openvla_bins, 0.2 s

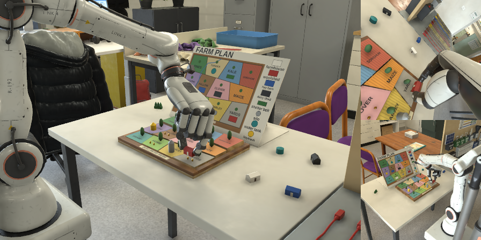R 29 73 982, -11 97 22, 70 24 -67, 16, tips 21 40 177, 22 90 178, 10 64 89, -14 60 80, -31 59 73. Base. Camera 1284, -1 -93 -35

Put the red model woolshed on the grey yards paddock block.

129 133 129 133 133 130 1 128 128 128 128 128 128 128 128 128 128 128 128 128 128 128 128 128 128
